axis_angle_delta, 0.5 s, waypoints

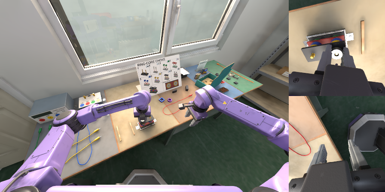R 413 -268 883, 0 0 -100, -98 -18 0, 51. L 441 12 833, 1 0 -100, -4 100 0, 25. Base. Head 0 47. Camera 130 0 1394, 68 0 -73, 0 -100 0

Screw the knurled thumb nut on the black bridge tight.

right position: 0.0 0.0 0.0
left position: 0.0 0.0 0.0; rotation: 0.01 0.00 -1.00 74.6; gripper: 0.0
base: 0.0 0.0 0.0
head: 0.1 0.0
